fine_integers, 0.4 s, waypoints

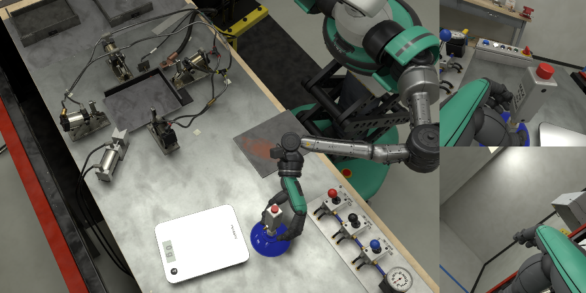R 504 -107 439, 55 83 -12, 83 -52 20, 96, tips 15 -12 123, 21 106 124, 4 106 125, -13 107 122, -28 104 102. L 681 392 66, 78 16 -60, 21 -98 1, 42, tips 15 -18 124, 21 -75 125, 4 -75 125, -12 -76 122, -27 -79 109. Camera 1019 755 1200, -26 -48 -84, -86 52 -3
50407,-10700,43892,-16839,-11388,-16705,9600,1493,-1201,12307,2112,10563,12425,394,10631,12533,-1255,10666,12164,-2813,10435,10223,68065,39188,6598,-27190,-3034,-13657,4207,1525,-1806,12419,2092,-7481,12540,416,-7546,12512,-1239,-7615,12170,-2745,-7873,10949

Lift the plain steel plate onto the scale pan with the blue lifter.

50387,-10701,43905,-16836,-11389,-16710,9600,1492,-1200,12307,2112,10562,12425,393,10631,12533,-1256,10666,12164,-2813,10435,10223,68048,39178,6607,-27193,-3036,-13657,2743,1529,-2457,12421,2091,-6632,12539,419,-6653,12509,-1237,-6730,12166,-2745,-7220,10947
